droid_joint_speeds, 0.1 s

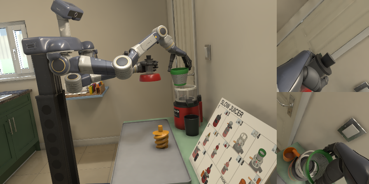R joints -3 85 -45 49 41 -84 17, 667 22 355, -2 -1 -100, 94 35 -2, 96, tips 15 -14 122, 21 101 125, 4 103 126, -13 99 122, -28 97 106. L joints -90 66 98 119 -16 -5 39, 536 177 387, 99 -17 0, -17 -98 -4, 6, tips 14 -27 121, 22 -51 124, 4 -45 121, -12 -50 122, -29 -52 108. Torso joints 594. Base. Camera 561 -1261 502, -11 97 -20, 99 9 -10

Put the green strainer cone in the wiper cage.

[-0.27, 0.19, 0.02, -0.67, 0.00, 0.29, -0.25, 0.10, 0.000, 0.000, 0.000, 0.000, 0.000, 0.000, 0.000, 0.000, 0.000, -0.008, -0.012, 0.003, 0.000, 0.000, 0.000, 0.00, 0.00, 0.00, 0.00, 0.00, 0.00, 0.00, 1.00, 0.000, 0.000, 0.000, 0.000, 0.000, 0.000, 0.000, 0.000, 0.000, 0.000, 0.000, 0.000, 0.000, 0.000, 0.000, 0.000, 0.000, 0.000, 0.00]
